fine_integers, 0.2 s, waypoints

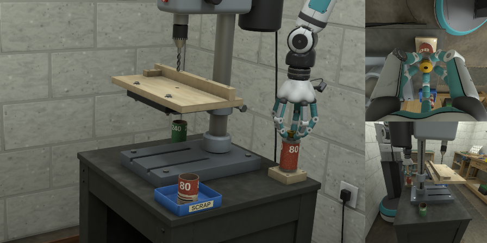R 450 111 137, 0 0 -100, -32 95 0, 40, tips 0 -28 146, 26 -8 146, 16 22 146, -16 22 146, -27 -9 146. Camera -208 1484 575, 58 -77 -28, -79 -61 5
45012,11097,13693,-5075,30977,13,3972,0,-2826,14604,2649,-831,14639,1610,2245,14606,-1637,2234,14603,-2724,-888,14644

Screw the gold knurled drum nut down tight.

45020,11061,13709,-12016,28969,16,3222,0,-2326,14604,2250,-731,14639,1310,1795,14606,-1337,1834,14603,-2171,-738,14644
